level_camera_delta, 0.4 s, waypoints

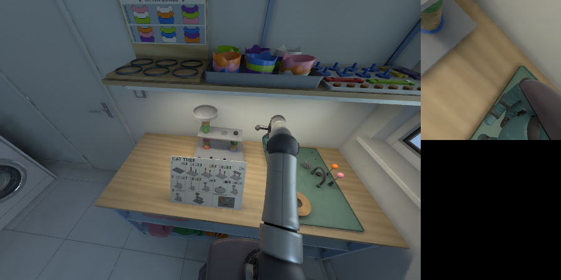R 374 704 645, 3 88 -47, 6 47 88, 5, tips 15 32 125, 16 61 125, 6 44 74, -10 40 66, -21 39 60. Base. Camera 862, 0 69 73, 100 0 0

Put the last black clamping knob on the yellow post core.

R499500500500500500499t500500500i500501500m500500500l500500500 B500478500
